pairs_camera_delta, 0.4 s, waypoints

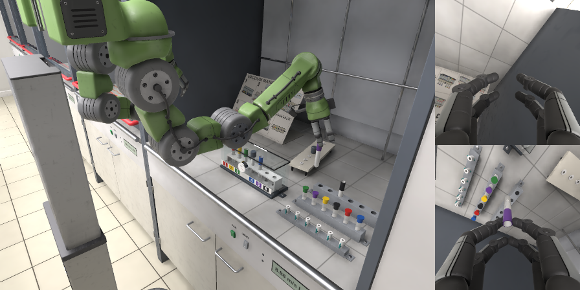R 360 -17 983, 36 86 35, 25 -45 86, 11, tips 19 -13 147, 18 14 147, -18 7 144, -18 -6 144. L -190 -262 1444, 18 63 76, -92 -17 36, 29, tips 18 22 147, 18 -23 146, -18 -22 146, -18 22 146. Base. Camera 695, -1 -89 -46

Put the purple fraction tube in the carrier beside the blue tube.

R: position x=-137 y=-31 z=+75 rotation rx=-0.4 ry=+16.5 rz=+8.9 grip=-11 thumb thumb_x=+0 thumb_y=+8 thumb_z=-3 index index_x=+0 index_y=-12 index_z=-5 middle middle_x=+0 middle_y=-3 middle_z=-2 ring ring_x=+0 ring_y=+3 ring_z=-1 | L: position x=+0 y=+0 z=+0 grip=+1 index index_x=+0 index_y=+0 index_z=+0 middle middle_x=+0 middle_y=+1 middle_z=-1 ring ring_x=+0 ring_y=-1 ring_z=-1 | base forward=+0 left=+0 turn_left=+0.0
